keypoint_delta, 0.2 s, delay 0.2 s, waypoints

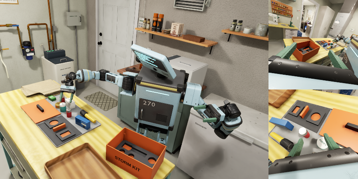R -482 804 1284, -4 72 -70, -100 0 6, 71. L 442 586 905, -98 8 -16, -16 -4 99, 110. Base. Camera 1890, 4 45 89, 100 -9 0

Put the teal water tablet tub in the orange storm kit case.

R498517511460501487467501527 L499500499501499502499498502 B500500500
